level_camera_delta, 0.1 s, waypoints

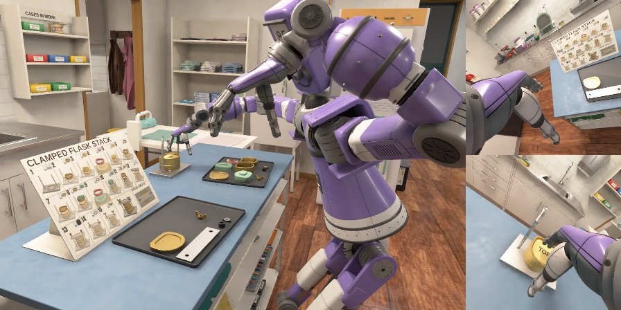R -234 423 1493, -1 100 1, -94 -1 34, 96, tips 15 -9 124, 24 103 125, 6 103 125, -10 40 66. L 31 129 623, 0 100 0, 100 0 -1, 96, tips 15 12 123, 21 -106 124, 4 -106 125, -13 -107 122. Base. Camera 536, 1 28 96, 100 -4 0

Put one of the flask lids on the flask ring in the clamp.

R538500464500500499500t500501500i500499500m500499500r500500500 L499499500500500500500 B500500500
